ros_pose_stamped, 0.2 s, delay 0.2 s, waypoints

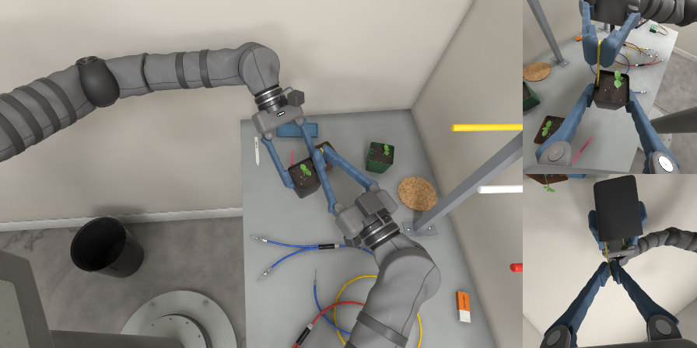R 647 27 249, 8 100 2, -100 8 0, 0. L 623 48 166, -6 -80 -60, -100 7 1, 57. Camera 387 -190 773, 23 42 -88, 84 -55 -4
right_pose: {position: {x: 0.6470, y: 0.0274, z: 0.2492}, orientation: {x: -0.473, y: 0.514, z: 0.485, w: 0.526}}
right_gripper: {position: 0.0004}
left_pose: {position: {x: 0.6229, y: 0.0476, z: 0.1659}, orientation: {x: 0.611, y: -0.651, z: 0.304, w: 0.331}}
left_gripper: {position: 0.0570}

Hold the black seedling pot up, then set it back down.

right_pose: {position: {x: 0.6470, y: 0.0250, z: 0.2477}, orientation: {x: -0.474, y: 0.518, z: 0.484, w: 0.522}}
right_gripper: {position: 0.0220}
left_pose: {position: {x: 0.6235, y: 0.0474, z: 0.1674}, orientation: {x: 0.610, y: -0.652, z: 0.306, w: 0.331}}
left_gripper: {position: 0.0472}
